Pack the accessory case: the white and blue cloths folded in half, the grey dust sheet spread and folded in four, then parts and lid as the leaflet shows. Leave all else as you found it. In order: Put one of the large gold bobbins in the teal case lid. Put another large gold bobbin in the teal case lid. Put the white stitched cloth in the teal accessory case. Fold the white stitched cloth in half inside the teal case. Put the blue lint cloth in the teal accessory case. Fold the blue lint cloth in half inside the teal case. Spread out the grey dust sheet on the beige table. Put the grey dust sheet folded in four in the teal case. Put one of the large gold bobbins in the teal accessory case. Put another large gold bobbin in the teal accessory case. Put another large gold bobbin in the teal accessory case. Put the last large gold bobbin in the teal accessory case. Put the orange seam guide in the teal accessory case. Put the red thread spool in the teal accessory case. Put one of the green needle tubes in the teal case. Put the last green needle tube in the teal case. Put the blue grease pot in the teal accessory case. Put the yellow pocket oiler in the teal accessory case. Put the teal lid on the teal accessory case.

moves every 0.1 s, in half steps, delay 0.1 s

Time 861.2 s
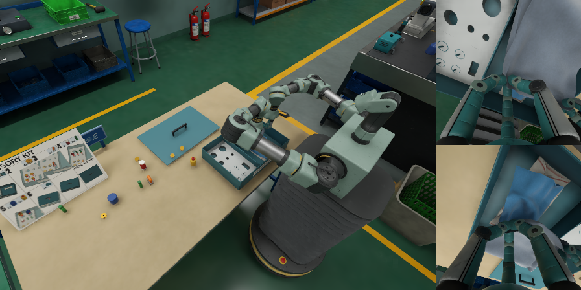C550 R584732484498600504427501432000t500497647i506504647m490508646e645680517 L559732458494600503477496597001t500507646i507494646m492493645e527654398

hold
hold
hold
Li467521468
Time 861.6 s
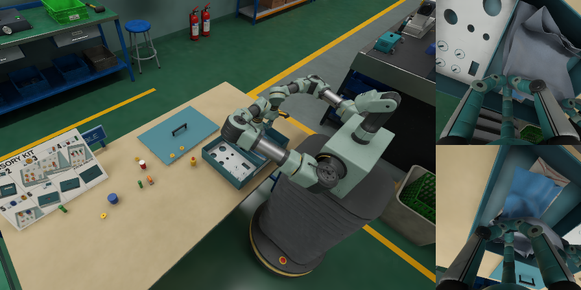C550 R584733483498600504427502432000t500497647i506504647m490508646e645681517 L559733458494600503477496597001t500507646i507494646m492493645e527654398

hold
hold
hold
hold
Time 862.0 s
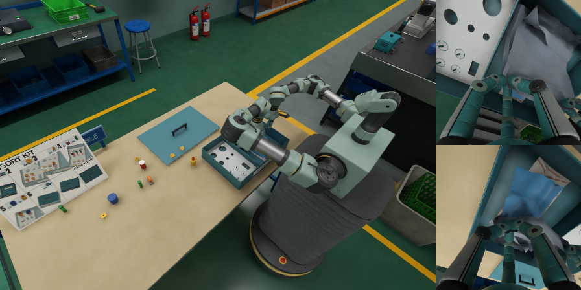C550 R584733483498600504427502432000t500497647i506504647m490508646e645681517 L559733458494600503477496597001t500507646i507494646m492493645e527654398

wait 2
R505496497 L503496498
R509496492 L507496493499500498500
R514496489499500498500 L513494487
R520494480 L520494480
R526494474498500497500 L526494474499500498500
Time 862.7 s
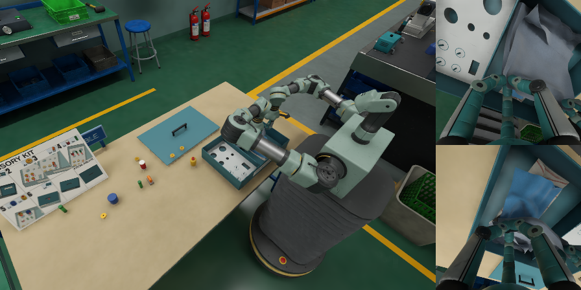C550 R585732482498600504427502432000t500497647i506504647m490508646e645681517 L559732457495600502477496597001t500507646i507494646m492493645e527654398

R530494469496500498500 L531494471498500497500
R533496470 L532496468
R531500471496500498500 L532500468496500498500
R531506471 L531506471
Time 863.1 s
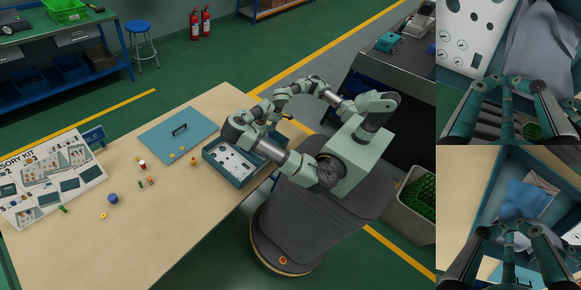C550 R589732478499600503427501432000t500497647i506504647m490508646e646681518 L564732452496600502477498597001t500507646i507494646m492493645e527654396

R529514472 L529514472
R528520473 L528520473
R526524474 L526524474
R524528475 L524528475499500498500
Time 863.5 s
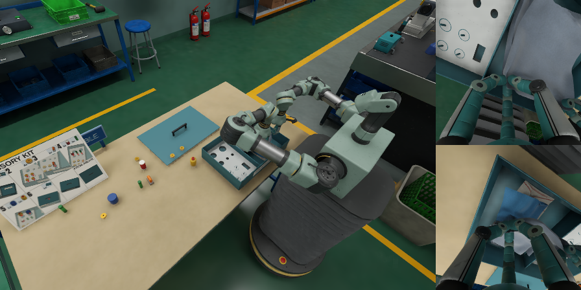C550 R594734473500600502427501432000t500497647i506504647m490508646e646684518 L568734448497600500477499597001t500507646i507494646m492493645e526655397

R523530476 L523530476
R522532479 L522532479
R519532481 L520532480
R518532484 L518534484
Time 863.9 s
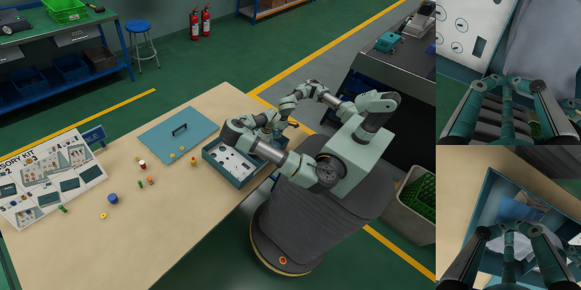C550 R598739469500600502427501432000t500497647i506504647m490508646e647688517 L572739444497600500477499597001t500507646i507494646m492493645e526659397

R515528486 L515528486
R512524490 L511524491
R507514493 L507514493
hold
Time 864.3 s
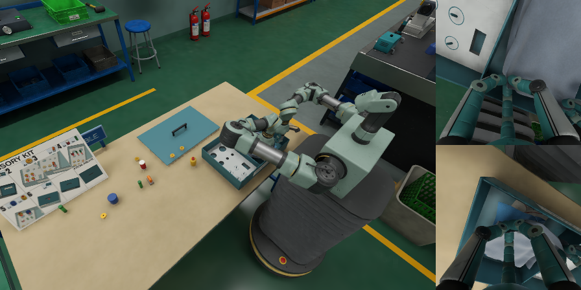C550 R600745467500600502427501432000t500497647i506504647m490508646e647693517 L574744441497600500477499597001t500507646i507494646m492493645e526663398

hold
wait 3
R499498498
L500498500
hold
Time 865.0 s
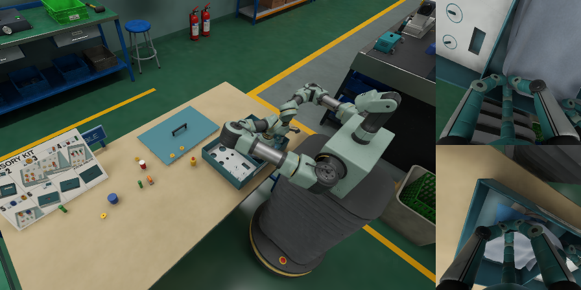C550 R600746467500600502427501432000t500497647i506504647m490508646e647693517 L575746441497600500477499597001t500507646i507494646m492493645e526664399

hold
R502498499
hold
hold
hold
hold
R502498499
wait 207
R502500499 L503500498
R503504498 L503504498
R503508498 L502508496
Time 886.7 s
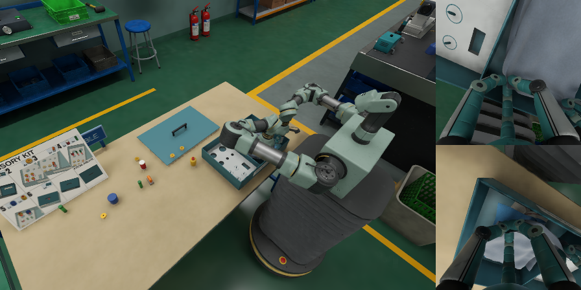C550 R600746467500600502427501432000t500497647i506504647m490508646e647693517 L575746441497600500477499597001t500507646i507494646m492493645e526664399

R502512496 L502510496
R502512496 L502512496
R502512496 L505512497
R505510497 L505510497
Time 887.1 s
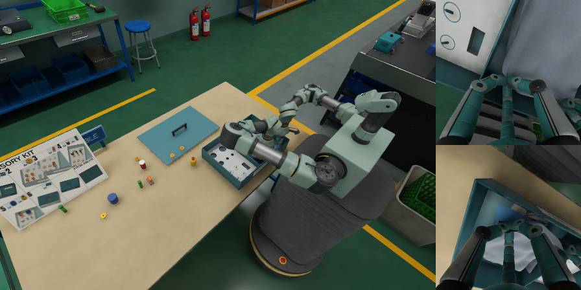C550 R600748467500600502427501432000t500497647i506504647m490508646e648695516 L575748441497600500477499597001t500507646i507494646m492493645e526665399

R503508498 L503508498
R503504498
hold
hold
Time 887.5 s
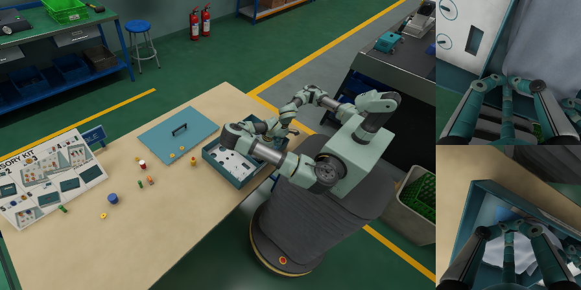C550 R601750466500600502427501432000t500497647i506504647m490508646e648696516 L575749441497600500477499597001t500507646i507494646m492493645e526667399

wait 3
Rt500526480i469482470m529481475 Lt500475482i470520472m528518475
Rt500510491i484491486m516489488 Lt500490492i484511487m514510489
Rt500489499i504502497m499499499 Lt500507499i504500498m496500499
Rt500485500i512507500m492503501 Lt500513500i511495500m490496501
Rt500483501i513509501m491505502 Lt500514501i512494501m488494503
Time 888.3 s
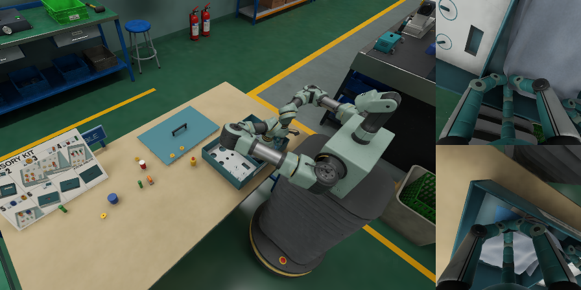C550 R601750466500600502427501432004t500491645i508504645m489506645e648696516 L575750441497600500477499597005t500511645i509495645m491494644e526667399

Rt500489501i510506502 Lt500509501m491495502
Rt500496500i504502501m497502501 Lt500502501i503498501m497498501
Rt500501500 Lt500499500m498498501
hold
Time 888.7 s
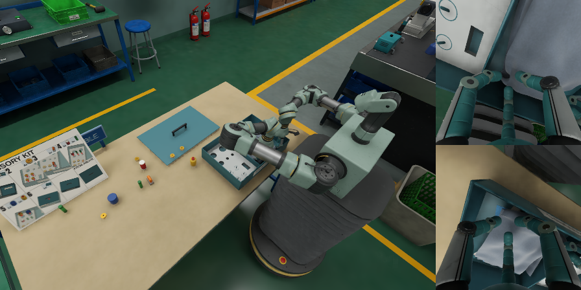C550 R601750466500600501427501432027t500478646i518511646m481511647e648696516 L575750441497600500477500597026t500522647i519489647m483490646e526667399

Rt500501500 Lm498498501
hold
Lm497498501
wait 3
R502494499 L503494498m497497501
R502488499 L503484498
R503478498 L503472498
R503466498i499500500 L502456496
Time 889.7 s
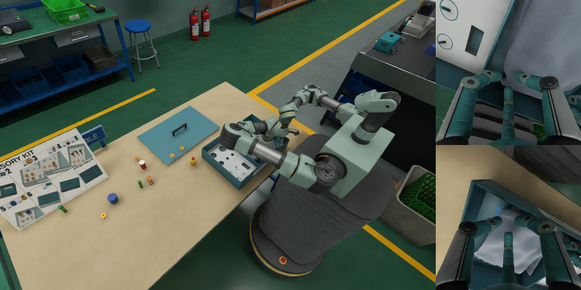C550 R601749466500600501427501432027t500479646i519511647m481511647e648696516 L575748441498600500477500597026t500521646i519489647m481490647e526666399

R503458498 L501442497
R500450500 L496436500501496502500m501501500
R498448501 L489436505500490500500
R494450506 L477444508502480499500m502502499
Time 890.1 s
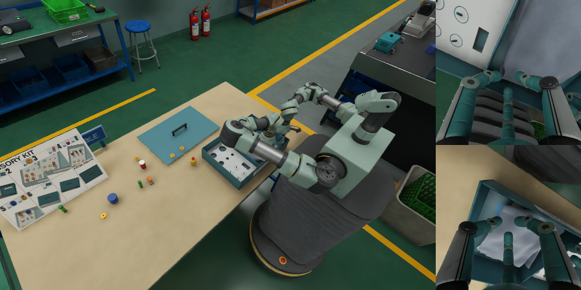C550 R601742466500600502427501432026t500479646i518511647m481511647e647692517 L575740441497600500476499597028t500521646i518489647m480488647e526661398

R487456513 L467450512502470499500
R476462525i501500500 L459458514502464499500
R467468538 L453460516500460500500
R462474545 L451462517501458497500
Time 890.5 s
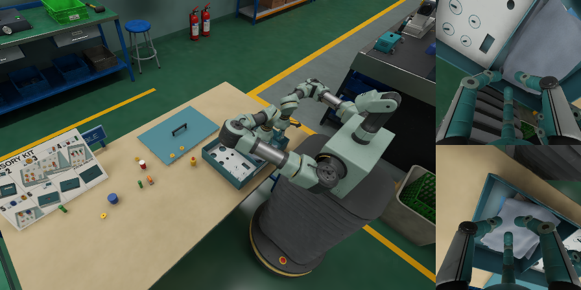C550 R598735469500600502427501432026t500479646i518510647m481511647e646686517 L569732443498600500461499592026t500521646i518489647m482490647e525656393

R458476550498498501500 L451462517501456497500
R457478551 L451462517502456499500e497484481
R456476550 L451462517500456500500e500480486
R457478549 L452464518500458500500
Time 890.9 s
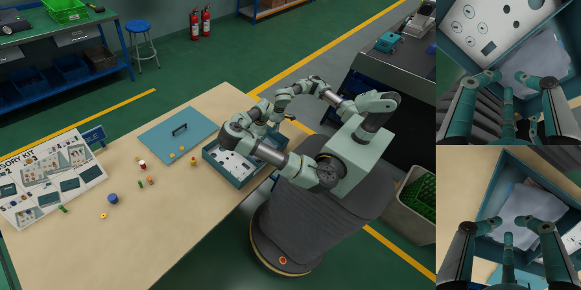C550 R591732478500600501428501431027t500479646i519511647m481511647e647682518 L561726446499600500439499579026t500521646i518489647m482490646e524654389

R458478546501498502500 L456466516500460500500
R465480541 L461470513502466499500
R473484532 L470474509502474499500
R484488520 L482484505502482499500
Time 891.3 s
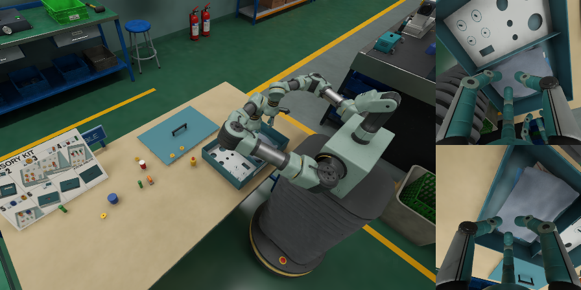C550 R584728486500600501428500430027t500479646i519511647m481511647e646678518 L553720449499600500423499563026t500521646i518489647m482490646e524651387

R492494510 L492490503
hold
hold
hold
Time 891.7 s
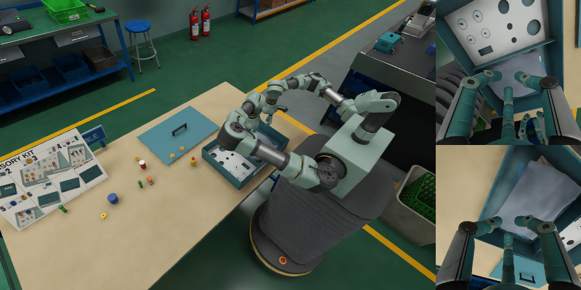C550 R582728488500600501428500430027t500479646i519511647m481511647e645677518 L551719450500600501419499559026t500521646i518489647m482490646e523650386

R503496498 Lt500496500i496503500m503502500
R507494500 L503498501498502501500t500495500i495503500m504502500
R518490503 L503500505498508501500t500495500i495503500m504502500
R531486508 L505500511500516500500t500495500i495503500m504502500
R551480513 L507504519500526500500t500495500i495503500m504502500
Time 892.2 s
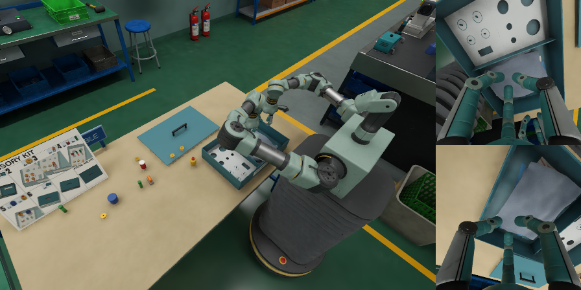C550 R584727488500600501428500430027t500479646i519511647m481511647e646676518 L551719450500600500420500561016t500516646i514492647m485492647e524650386

R565474516 L511506524500534500500t500495500i495503499m504502500
R576470518 L512508526500540500500t500495500i494503499m504503500
R579468520 L511508529500542500500t500495500i495503500m504503500
R581468522 L511508529500542500500t500495500i496502500m505503500
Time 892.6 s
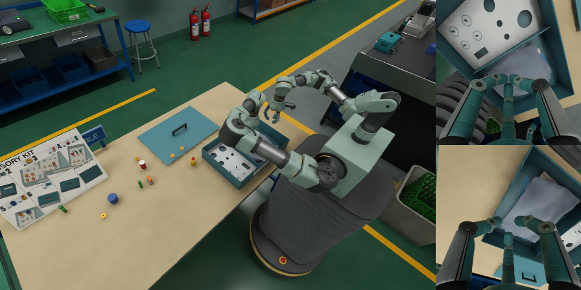C550 R594723491499600501428500430027t500479646i519511647m481511647e655675522 L553721455500600500434500575004t500509647i508496647m490494647e525650390

R581468519 L509508530501542502500t500495500i496502500m505503500
R578468519 L512510533501542502500t500499499i498502499m502501499
R579470516 L513512535501542502500t500495497i493505496m506503496
R577474513 L516514540500542500500t500494497m506504496
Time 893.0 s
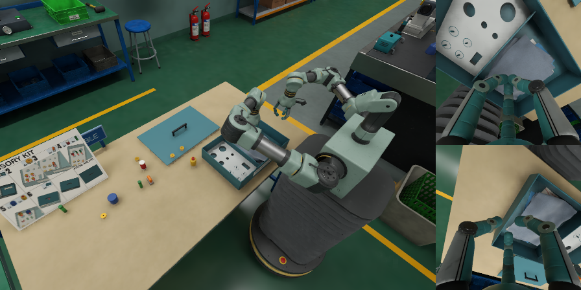C550 R608718494499600501428500430027t500479646i519511647m481511647e668672525 L554722460499600500454500589000t500508647i506496648m492496647e527651395

R576478511 L516516544500542500500m506503497
R572480509 L518520548500542500500
R571480507 L520522549500544500500
R570480505 L520522549500544500500
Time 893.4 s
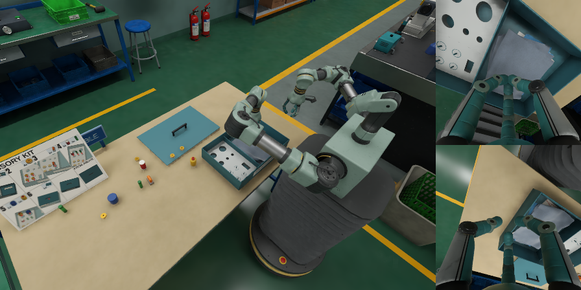C550 R620715496499600501428500430027t500479646i519511647m481511647e680670526 L557726468499600500477500597000t500507647i506496647m493496647e530652403

R571480504 L518520550502542499500
R571482504 L518520550503542501500
R570482505 L518522550503542501500t500495497
R567482505 L518522548501542502500i494504496
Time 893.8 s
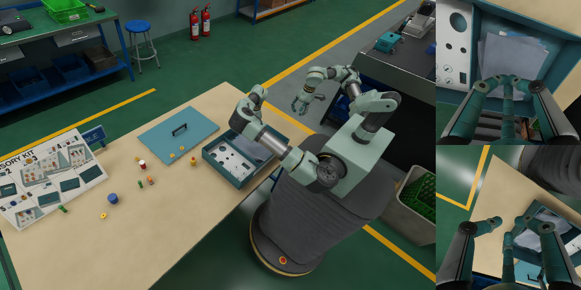C550 R632712497499600501428500430027t500479646i519511647m481511647e693668526 L560730477500600500502500600000t500507647i506496647m493496647e535655411

R563482505 L517524546500540500500t500496498i494504497
R552486503 L516526540500534500500
R538490500 L513532532500530500500i494503497
R522494498 L511536524500524500500
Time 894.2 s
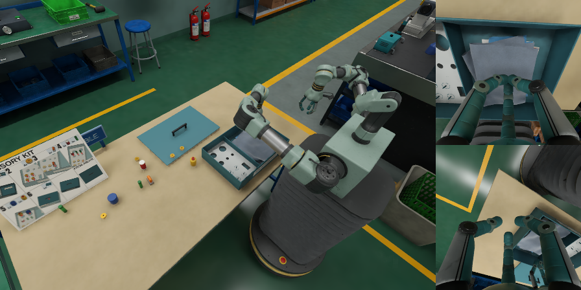C550 R642710498499600501428500430027t500479646i519511647m481511647e704668524 L564734485500600500524500597000t500507647i506496648m493496647e540658419

R512494497 L507540519502518499500
R508496497 L507542515502516499500
L507542515503514501500
R505498497 L508542512501514502500
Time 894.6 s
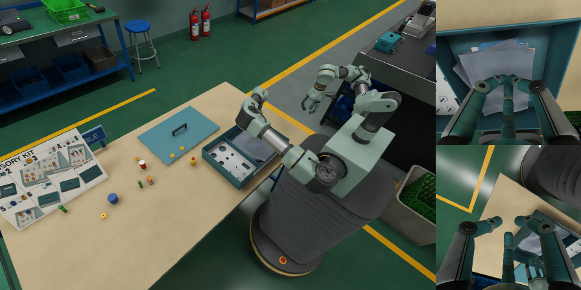C550 R645709498499600501428500430027t500479646i519511647m481511647e707667523 L565741488500600500535500594000t500507647i506496648m493496647e543663423

R505498497 L508540512501512502500
L506534510500512500500
L504526507
R502496496 L502516503500506500500
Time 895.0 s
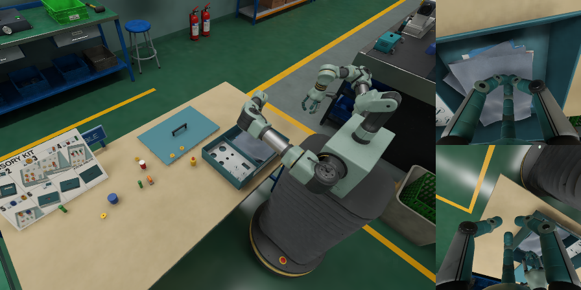C550 R645709498500600501428500430027t500479646i519511647m481511647e708667523 L566748491500600500542500591000t500507647i506496648m493496647e545668426

hold
L502502499
Lt500496497
hold
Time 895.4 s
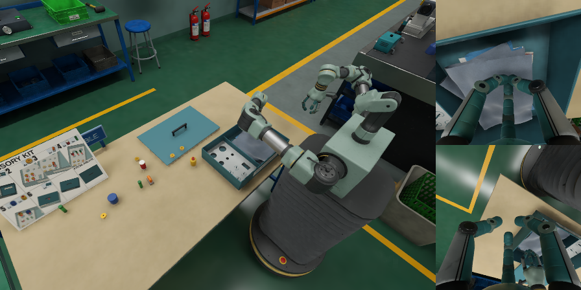C550 R645709498500600501428500430027t500479646i519511647m481511647e708667523 L566750491500600500544500590000t500507647i506496648m493496647e546670427

hold
Lt500496498
hold
Li495502497
R500498496 L500496496t500496498
hold
R498498494 L498496494
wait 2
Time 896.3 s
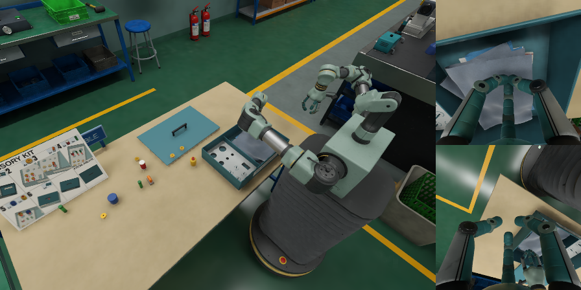C550 R645709498500600501428500431027t500479646i519511647m481511647e708667523 L566750491500600500544500590000t500507646i506496647m493496647e546670427

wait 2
L501500497
L501504497
L501514497
L501522497m505503497
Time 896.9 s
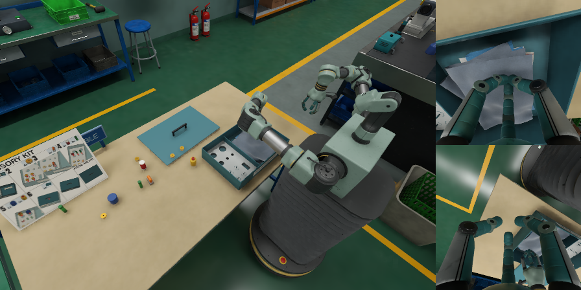C550 R645709498500600501428500430027t500479646i519511647m481511647e708667523 L566750491500600500544500590000t500507646i506496647m493496647e546670427

L501528497
L501528497
L501522497
L501516497
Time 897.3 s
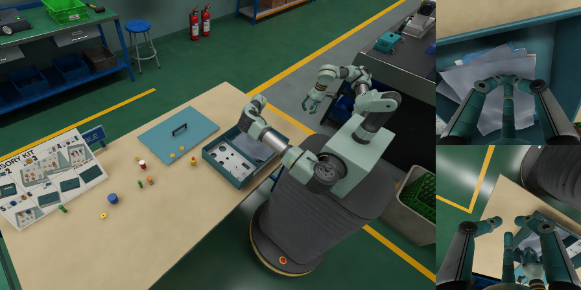C550 R645709498500600501428500430027t500479646i519511647m481511647e708667523 L566755491500600500544500590000t500507646i506496647m493496647e547673427

L500510496
L500510496
hold
L501504497t500497498
